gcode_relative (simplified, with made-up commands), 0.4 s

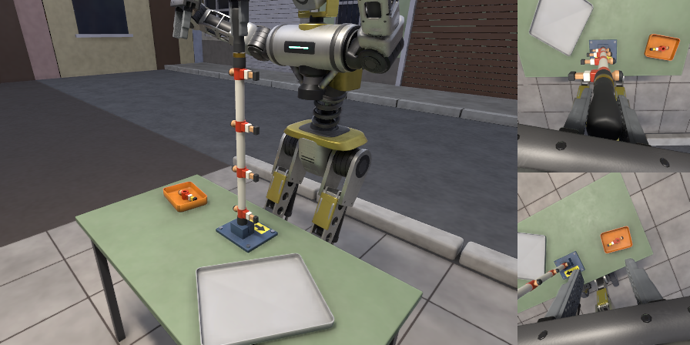R 343 -272 1213, 23 -5 -97, -17 -99 1, 55. L 333 1 1223, 0 -1 -100, -19 -98 0, 32. Base. Camera 859 662 1224, -61 -68 -41, -75 67 1

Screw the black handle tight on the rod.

T2 G91 G1 X0.0 Y1.1 Z-0.2 A-0.4 B0.0 C-47.5 S25.6
